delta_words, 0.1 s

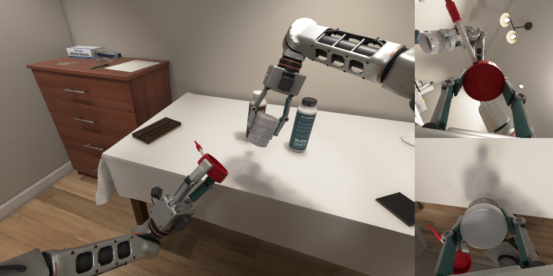R 180 314 589, -28 95 -13, 96 26 -14, 74. L 11 338 404, 66 -68 30, -41 -67 -62, 75. Camera 509, 0 52 85, 100 0 0

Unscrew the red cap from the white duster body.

R right 19 down 40 away 38 tipaway 2 cw 9 tipright 8 close 19 L right 0 tipaway 0 close 20
